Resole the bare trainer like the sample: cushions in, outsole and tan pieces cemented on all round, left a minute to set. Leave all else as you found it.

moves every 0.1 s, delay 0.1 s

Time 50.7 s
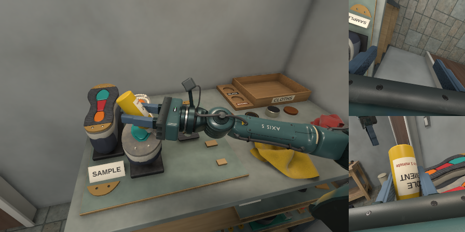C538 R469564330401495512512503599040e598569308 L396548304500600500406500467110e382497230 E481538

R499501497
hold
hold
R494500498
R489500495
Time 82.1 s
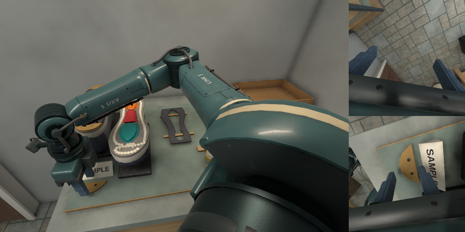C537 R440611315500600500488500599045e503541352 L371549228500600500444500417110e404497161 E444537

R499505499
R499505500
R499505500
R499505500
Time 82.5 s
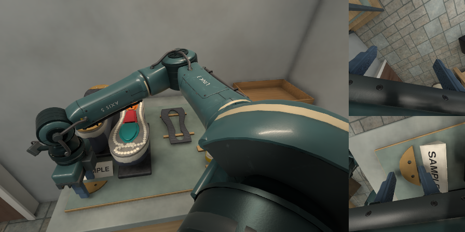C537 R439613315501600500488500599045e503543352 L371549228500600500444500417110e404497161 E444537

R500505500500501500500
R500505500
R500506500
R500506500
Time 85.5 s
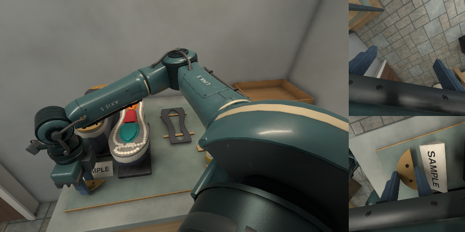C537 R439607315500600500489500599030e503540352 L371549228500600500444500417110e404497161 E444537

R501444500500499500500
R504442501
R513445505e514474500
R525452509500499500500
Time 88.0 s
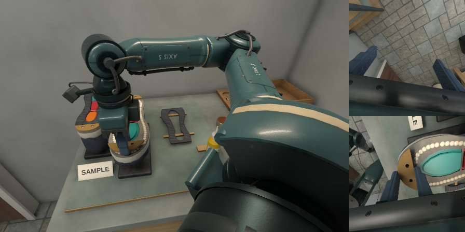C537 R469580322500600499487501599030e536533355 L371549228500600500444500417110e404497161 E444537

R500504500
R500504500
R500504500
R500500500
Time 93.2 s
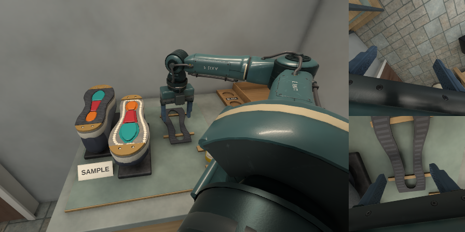C537 R502605380500600499598500521085e567543344 L371549228500600500444500417110e404497160 E444537

hold
hold
R499505499
R498510499
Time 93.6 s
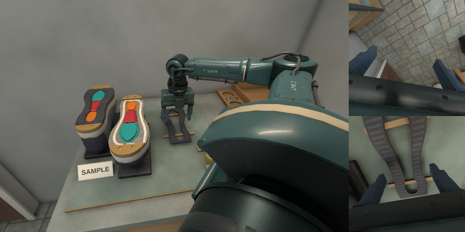C537 R502606381500600500598500518085e567543344 L371549228500600500444500417110e404497161 E444537

R498513500
R498513500
R499512500
R500510500
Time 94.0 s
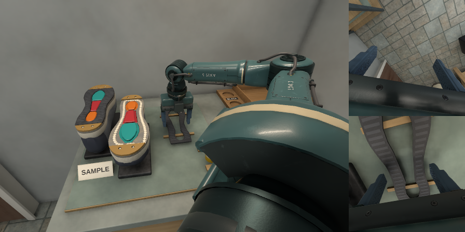C537 R501612380500600500598500518085e566543345 L371549228500600500444500417110e404497161 E444537

R500507499
hold
hold
R500499500500500500497
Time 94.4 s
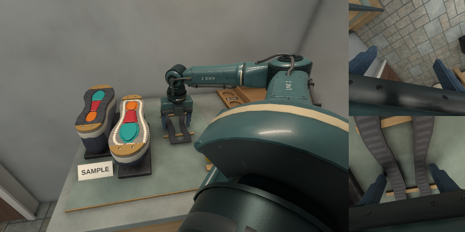C537 R501614380500600500598500518085e566544345 L371549228500600500444500417110e404497161 E444537

R500499501500500500497
R500500501500500500497
R499500500500500500497
R500500499500500500497
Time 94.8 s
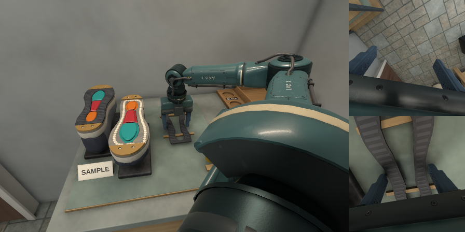C537 R501614380500600500598500518079e566544345 L371549228500600500444500417110e404497161 E444537

R500500500500500500497
R500500500500500500497
R500500500500500500497
R500500500500500500497
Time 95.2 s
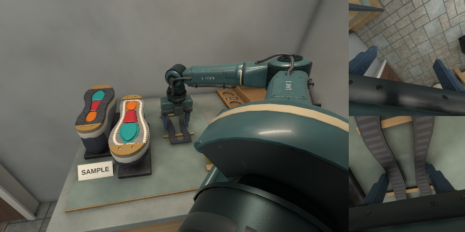C537 R501614380500600500598500518073e566544345 L371549228500600500444500417110e404497161 E444537

R500500500500500500497
hold
R500500500500500500497
R500500500500500500497
R500500500500500500497
R500500500500500500497
R500500500500500500497
R500500500500500500497
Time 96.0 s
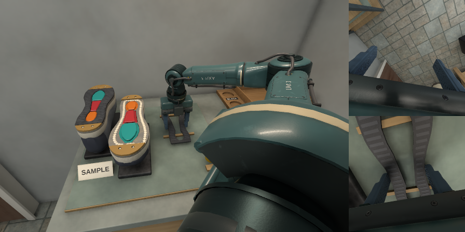C537 R501614380500600500598500518068e566544345 L371549228500600500444500417110e404497161 E444537

R500500500500500500497
R500500500500500500497
R500499500500500500497
R500491500500499500497
R500481500500496500497
R500471500500486500497
R500463500500475500497
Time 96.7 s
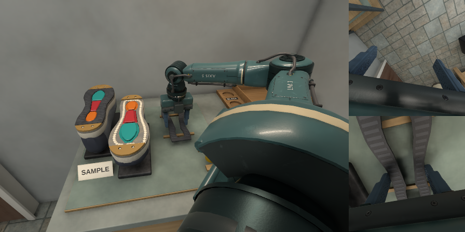C537 R501608380500600500597500524067e567543345 L371549228500600500444500417110e404497161 E444537

R500459500500467500497
R501459500500464500497
R501459500500463500497
R500459500500463500497
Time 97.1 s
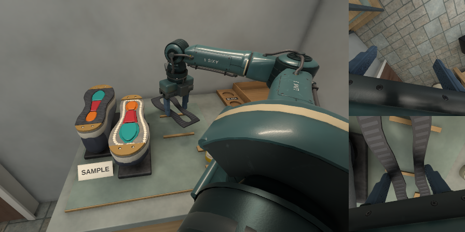C537 R501590380500600500573500568067e567542345 L371549228500600500444500417110e404497161 E444537

R500460500500463500497
R499460499501462500497
R495465497501463499497
R491469495500462499497
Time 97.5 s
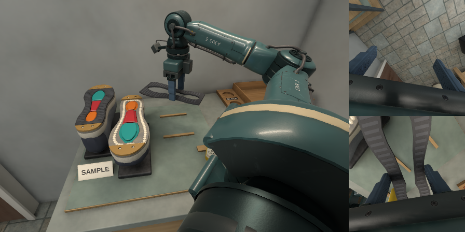C537 R501573380500600500525500597067e563540347 L371549228500600500444500417110e404497161 E444537

R485477491500462500497
R479483487500462500497
R473490483500462500497e481492507
R468496480500463500497
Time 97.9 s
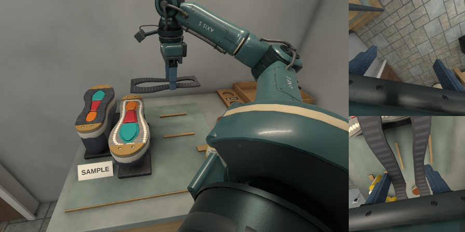C537 R493563375500600500468500595067e556538350 L371549228500600500444500417110e404497161 E444537

R466499479500463500497
R465501478500463500497
R465501478500462500497
R467502479500463500497
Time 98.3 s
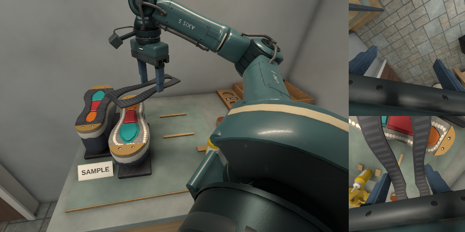C537 R478563366500600500421500562067e545536353 L371549228500600500444500417110e404497161 E444537

R471507482500463500497
R478514486500464500497e487498502
R486522492500466501497e494502501
R493527496500470501497
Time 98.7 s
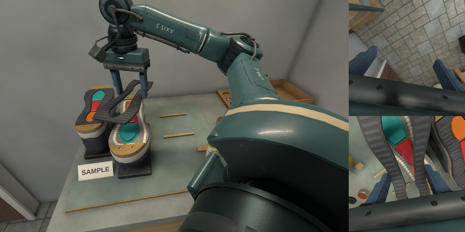C537 R466567359501600500400501510067e538536355 L371549228500600500444500417110e404497161 E444537

R498526499500481500497
R500521500500491500497
R500511500499497500497
R500504500500500500497
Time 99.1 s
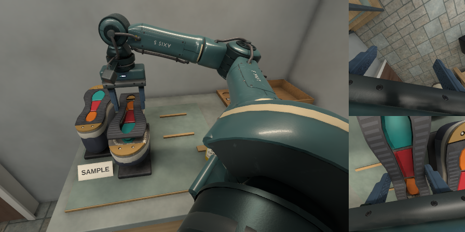C537 R465578358500600500401500484067e539539355 L371549228500600500444500417110e404497161 E444537

R500500500500501500497
R500499500500500500497
R500499500500500500497
R500500500500500500497
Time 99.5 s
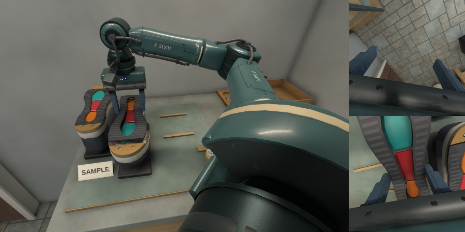C537 R465578358500600500401500485067e539539355 L371549228500600500444500417110e404497161 E444537

R501502500500500500497
R501504500500500500497
R501505499499500500497
R500505499499500500497
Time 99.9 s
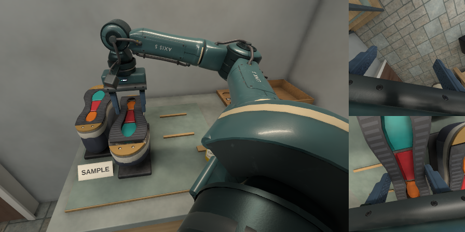C537 R466580358500600500401500485067e539540355 L371549228500600500444500417110e404497161 E444537

R500504500500500500497
R500503500500500500497
R500503500500500500497
R500503500500500500497
